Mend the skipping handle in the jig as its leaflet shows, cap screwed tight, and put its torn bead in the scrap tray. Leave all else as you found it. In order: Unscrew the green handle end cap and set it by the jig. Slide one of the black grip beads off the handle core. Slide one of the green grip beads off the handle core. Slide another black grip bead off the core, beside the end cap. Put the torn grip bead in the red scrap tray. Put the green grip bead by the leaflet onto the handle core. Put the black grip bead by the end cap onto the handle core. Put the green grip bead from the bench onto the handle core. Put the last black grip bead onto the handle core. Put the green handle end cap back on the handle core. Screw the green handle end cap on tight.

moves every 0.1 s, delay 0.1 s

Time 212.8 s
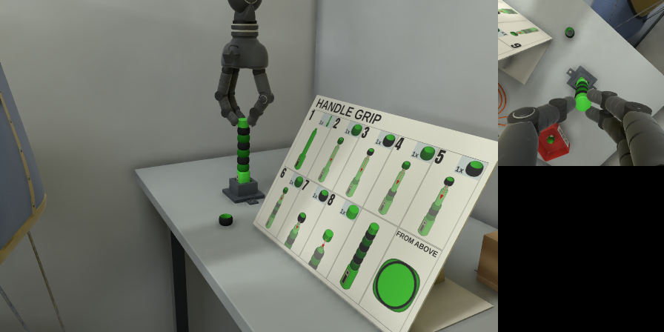C518 R496554514500600500419500559014t500481675i515518677m485518678e484433409

R498499500500533499500i500481492
R498499499500532500500m500479491
R499499500500530500500m500478491e508511499
R499499500499522500500
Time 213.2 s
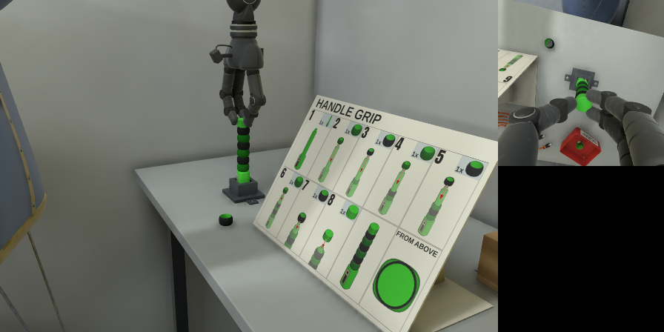C518 R496554514500600500454500589013t500482675i515515677m485520678e488438408

R499499501i500484493m500476490
hold
R500499501500501500500
hold
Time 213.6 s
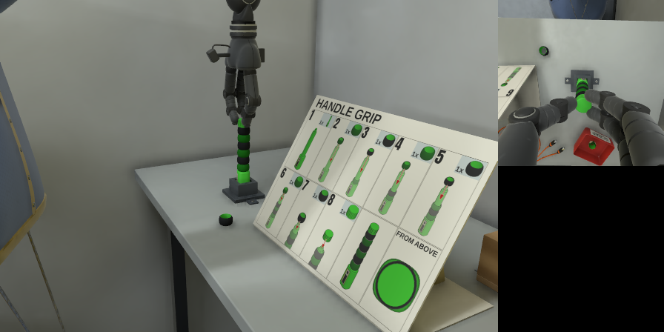C518 R496554514500600500462500592012t500482675i515515676m485520678e488439408

Rt500523489i500486494m500477490
Rt500511495i500493497m500488496
Rt500499500i500501500m500500501
Rt500498500i500502500m500501500
Rt500498500i500503500m500502500
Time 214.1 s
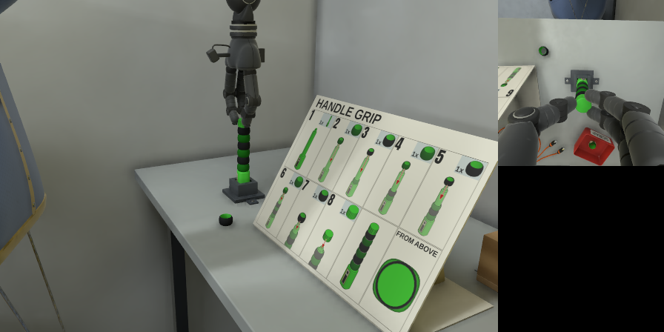C518 R496554514500600500462500593015t500481676i515516677m485521679e488439408

Rt500497500i500504500m500503499
Rt500492500i500510500m500508499
Rt500491501i500512501m500507500
Ri500512501m500504500
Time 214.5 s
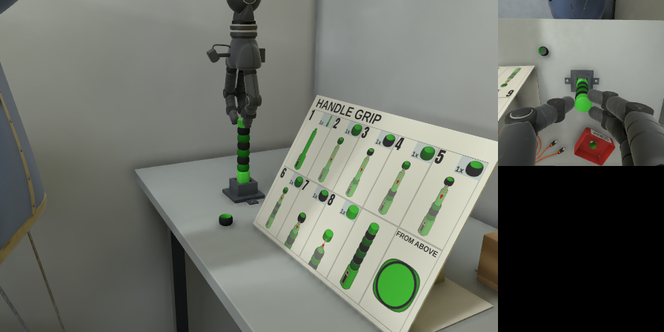C518 R496554514500600500463500593027t500475676i515523677m485526678e489439408

Ri500505501
Rt500498500m500501500
R499491500t500490500i500508500m500509500
R499479500t500482500i500516500m500518500
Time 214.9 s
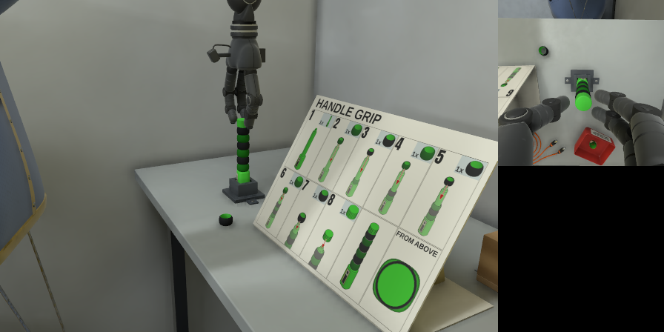C518 R496554514500600500462500593038t500469676i515530678m485529678e488438408

R496469498501497499500t500476500i500523500m500524500
R493465494502494497500t500474500i500526500m500527500e487478485
R489468489503491495500t500475500i500527500m500527500e487477478
R486474486504488494500t500473500i500525500m500525500e491481472
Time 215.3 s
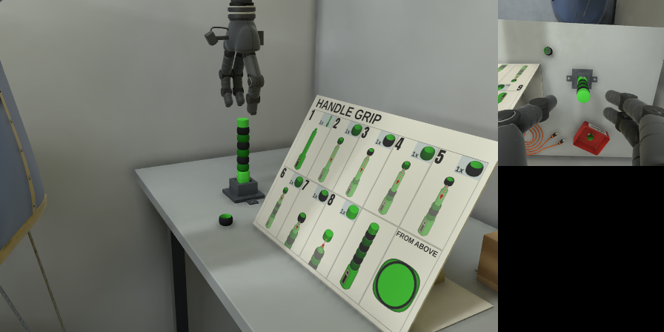C518 R494541512503600502457499590093t500441677i515557678m485557679e483429401

R486480485505487494500t500473499i500527499m500522500e494486468
R486482485505487494500t500482500i500521499m500517500e494488467
R486483486505487495500t500489500m500511500e494490469
R487485487504488495500m500508499
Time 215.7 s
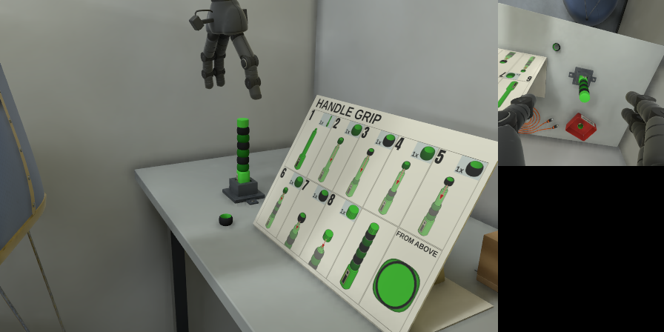C518 R489533506511599511440498580152t500412677i515588678m485585679e479423388

R490490492503492497500t500497500
R495495497501497499500
hold
hold
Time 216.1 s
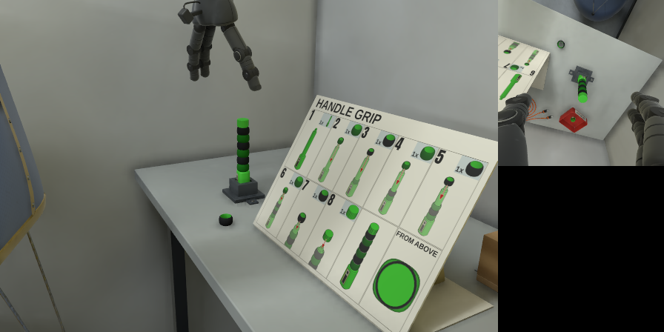C518 R486529502514598516433498574152t500408677i515591678m485590678e478422382

hold
hold
hold
hold
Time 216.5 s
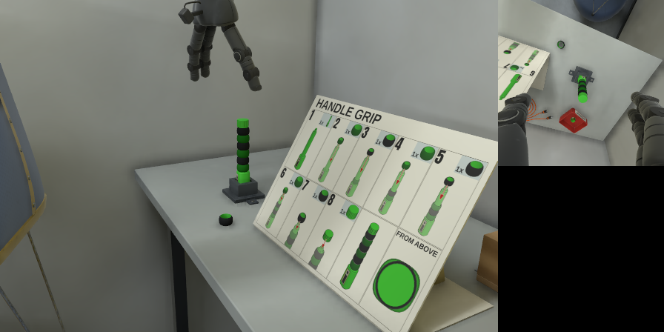C518 R486529503514598515433498574152t500408677i515591678m485590678e478422382

hold
hold
hold
hold
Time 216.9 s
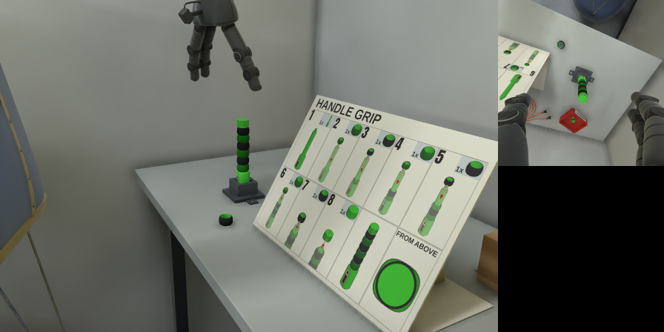C518 R486529503514598515433498574152t500408677i515591678m485590678e478422382

hold
hold
hold
hold
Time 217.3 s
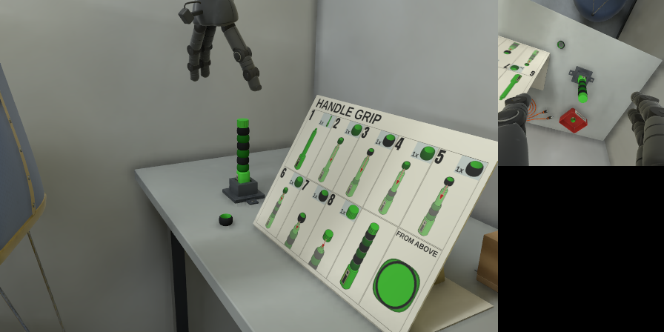C518 R486529503514598515433498574152t500408677i515591678m485590678e478422382

done
